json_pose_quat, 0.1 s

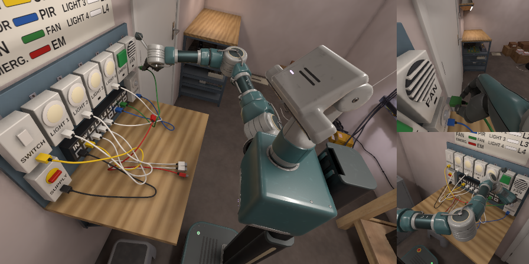R 619 -539 251, 61 -15 -78, -25 -97 0, 8, tips 17 32 124, 15 63 125, 7 45 63, -10 43 56, -22 41 51. Base. Camera 253 312 738, 3 -71 -71, -97 -19 15
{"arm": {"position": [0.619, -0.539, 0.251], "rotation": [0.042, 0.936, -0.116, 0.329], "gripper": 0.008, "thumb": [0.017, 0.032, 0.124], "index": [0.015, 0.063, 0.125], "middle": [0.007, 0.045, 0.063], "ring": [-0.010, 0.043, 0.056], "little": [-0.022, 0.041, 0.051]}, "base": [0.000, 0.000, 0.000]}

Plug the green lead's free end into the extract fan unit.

{"arm": {"position": [0.636, -0.541, 0.249], "rotation": [0.040, 0.937, -0.103, 0.331], "gripper": 0.000, "thumb": [0.020, 0.067, 0.107], "index": [0.022, 0.028, 0.107], "little": [-0.021, 0.041, 0.051]}}
